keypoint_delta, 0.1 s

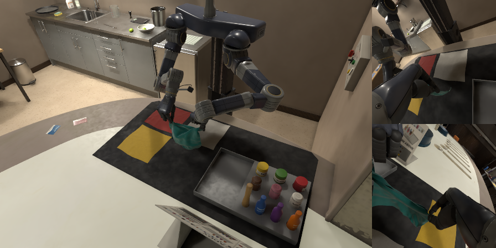R -115 797 903, 3 100 -4, -51 -1 -86, 0, tips 14 31 124, 18 45 124, 6 45 63, -10 43 56, -22 42 51. L 48 766 811, -1 100 2, 14 2 -99, 0, tips 7 -51 122, 19 -36 120, 6 -46 63, -10 -43 56, -22 -42 51. Base. Camera 989, -3 67 74, 100 4 0

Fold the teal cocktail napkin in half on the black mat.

R500489503501501500501501500t503526491i504478487m500500501r500500500l500500500 L500486499499500501501500501t510484494i501509494m500501500r500500500l500500500 B500500500
